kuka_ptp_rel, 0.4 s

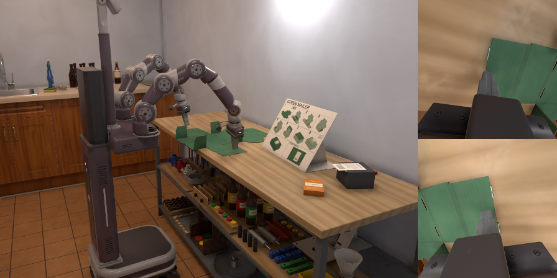R joints 20 36 18 89 24 35 -37, 503 -292 40, 15 20 -97, -3 -98 -20, 0. L joints 20 35 19 89 24 34 -38, 504 293 40, 16 -19 -97, 1 -98 19, 0. Torso joints 633. Base. Camera -478 -1796 602, 46 84 -28, 88 -48 -1

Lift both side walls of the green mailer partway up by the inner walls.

R: PTP_REL {A1 -3.46, A2 6.19, A3 -3.48, A4 -5.82, A5 -20.53, A6 5.39, A7 17.80}
R: GRIP(0.7)
L: PTP_REL {A1 -4.21, A2 5.77, A3 -3.54, A4 -4.97, A5 -21.64, A6 5.36, A7 20.50}
